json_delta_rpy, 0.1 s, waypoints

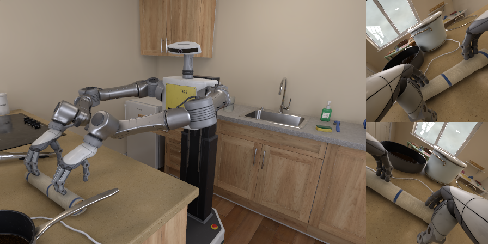R 794 -122 969, 1 12 -99, 100 5 2, 71, tips 11 7 134, 25 94 136, 6 95 135, -11 95 132. L 786 50 969, 2 -12 -99, -100 -5 -2, 71, tips 11 -7 134, 25 -95 136, 6 -95 135, -11 -96 131. Base. Camera 1099 744 1400, -77 -57 -28, -60 80 4

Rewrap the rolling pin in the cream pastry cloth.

{"right": {"position": {"x": 8.6, "y": 0.3, "z": -4.2}, "rotation": {"roll": 0.5, "pitch": 0.1, "yaw": -0.1}, "grip": 0.68, "thumb": {"thumb_x": -0.1, "thumb_y": 0.5, "thumb_z": -0.2}, "index": {"index_x": 0.0, "index_y": -0.1, "index_z": 0.0}, "middle": {"middle_x": 0.0, "middle_y": -0.6, "middle_z": 0.3}, "ring": {"ring_x": 0.0, "ring_y": -0.2, "ring_z": 0.0}}, "left": {"position": {"x": 10.0, "y": 0.7, "z": -5.3}, "rotation": {"roll": -0.4, "pitch": 0.1, "yaw": -0.3}, "thumb": {"thumb_x": 0.0, "thumb_y": -0.9, "thumb_z": -0.5}, "index": {"index_x": 0.0, "index_y": -0.2, "index_z": 0.0}, "middle": {"middle_x": 0.0, "middle_y": 0.5, "middle_z": 0.5}, "ring": {"ring_x": 0.0, "ring_y": 0.1, "ring_z": 0.0}}, "base": {"forward": -0.2, "left": 0.0, "turn_left": -0.1}}
